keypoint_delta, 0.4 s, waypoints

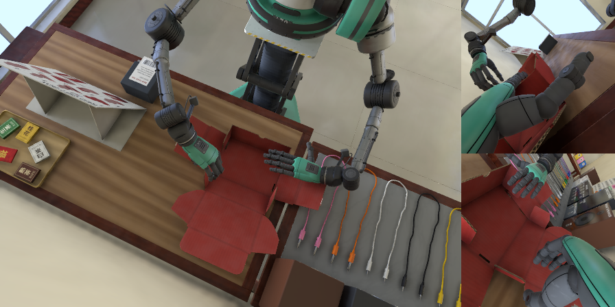R -54 840 257, -11 96 -24, 92 1 -39, 46, tips 15 17 124, 21 76 125, 4 80 125, -13 81 122, -27 83 109. L 223 947 272, -49 87 1, 78 45 -43, 93, tips 117 -40 45, 27 -144 96, 4 -153 102, -17 -144 98, -39 -123 84. Base. Camera 975, 3 94 34, 100 -3 0

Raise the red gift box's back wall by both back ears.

R505500500512499495485499504t500507500i500494500m500490500r500489500l500489500 L496515491492496491501501491t500499497i500500500m500500500r500500500 B500500500
